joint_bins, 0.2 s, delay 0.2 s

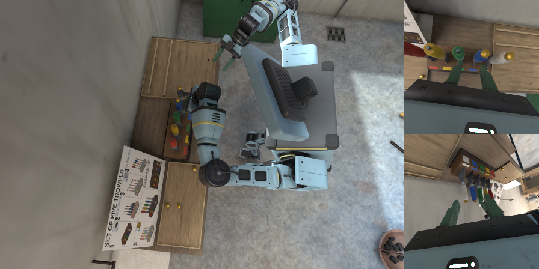R joints 98 88 -48 140 104 -57 7, 392 -243 308, 51 57 -64, -75 66 0, 56. L joints 130 12 -87 98 -104 88 79, 530 -26 273, 50 -7 -87, -12 -99 1, 40. Torso joints 423. Base. Camera 425 428 1282, 1 -31 -95, -99 -11 2

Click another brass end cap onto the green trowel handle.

128 127 128 128 127 127 129 131 116 161 127 155 123 110 96 93 128 128 128 128
